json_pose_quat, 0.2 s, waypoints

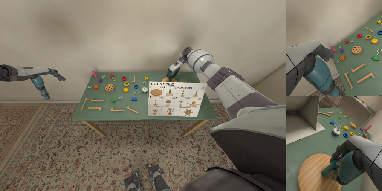R 728 -543 98, 0 0 -100, 6 100 0, 16, tips 21 42 152, 34 82 154, 9 76 154. L 661 333 358, 1 0 -100, -92 39 0, 119, tips 22 14 152, 30 -130 154, 6 -130 154. Base. Head -20 54. Camera 146 -24 776, 55 -20 -81, -34 -94 0
{"right": {"position": [0.728, -0.543, 0.098], "rotation": [0.002, -0.032, -0.999, 0.000], "gripper": 0.016, "thumb": [0.021, 0.042, 0.152], "index": [0.034, 0.082, 0.154], "middle": [0.009, 0.076, 0.154]}, "left": {"position": [0.661, 0.333, 0.358], "rotation": [0.003, -0.553, 0.833, -0.001], "gripper": 0.119, "thumb": [0.022, 0.014, 0.152], "index": [0.030, -0.130, 0.154], "middle": [0.006, -0.130, 0.154]}, "base": [0.000, 0.000, 0.000], "head": [-0.347, 0.944]}

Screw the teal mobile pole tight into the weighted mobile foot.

{"right": {"position": [0.726, -0.544, 0.099], "rotation": [0.002, -0.145, -0.989, 0.000], "gripper": 0.002, "thumb": [0.023, 0.066, 0.145], "index": [0.032, 0.069, 0.151], "middle": [0.008, 0.064, 0.150]}, "left": {"position": [0.660, 0.333, 0.358], "rotation": [0.003, -0.553, 0.833, 0.000]}}
